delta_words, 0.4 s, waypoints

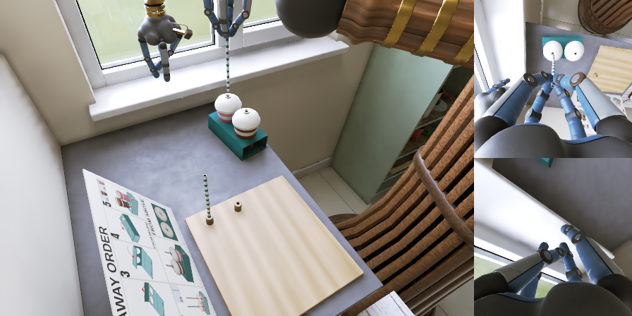R -233 523 888, 0 100 0, -96 0 -29, 0, tips 0 27 160, 32 5 189, -1 35 190, -32 3 189. L -23 357 816, 0 100 0, 99 0 -14, 2, tips 0 11 179, 11 0 179, -1 -11 179, -12 0 179. Base. Camera 1585, 1 74 68, 100 -1 0

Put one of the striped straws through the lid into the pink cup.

R right 0t500501499i500500500m500498499r500500501 L down 113 away 1 close 2t500491495i488502493m500514492r513500493 B500500500
